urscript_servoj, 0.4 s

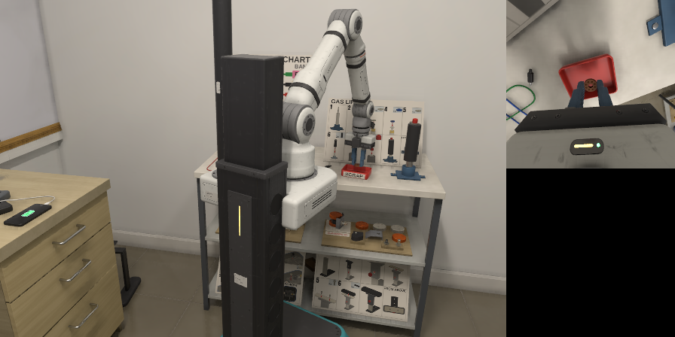R joints 4 42 112 1 27 -3, 552 -30 54, 0 1 -100, -2 -100 -1, 23. Torso joints 488. Base. Camera -991 -608 606, 76 55 -34, 58 -81 0
servoj([0.0638, 0.7269, 1.9496, 0.0115, 0.4681, -0.0538])
rq_move(201)
set_torso([0.488])
set_base([0.000, 0.000, 0.0000])

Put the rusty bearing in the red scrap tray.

servoj([0.0637, 0.7570, 1.9416, 0.0118, 0.4469, -0.0543])
rq_move(255)
set_base([0.000, 0.000, 0.0004])
